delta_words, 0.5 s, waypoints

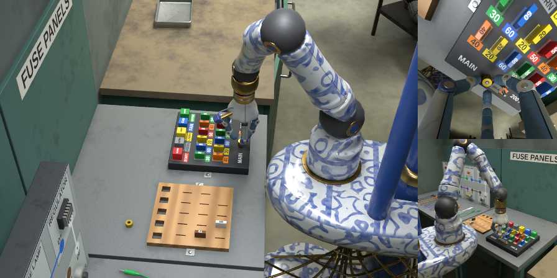R 109 1149 1261, 0 100 0, -9 0 100, 28, tips 0 -22 147, 19 11 147, -19 11 147. Base. Camera 1212, 1 68 74, 100 -1 0

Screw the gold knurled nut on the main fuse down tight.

R right 1 down 6 tipaway 0 close 16t500509500i493496500m507496500 B500500500
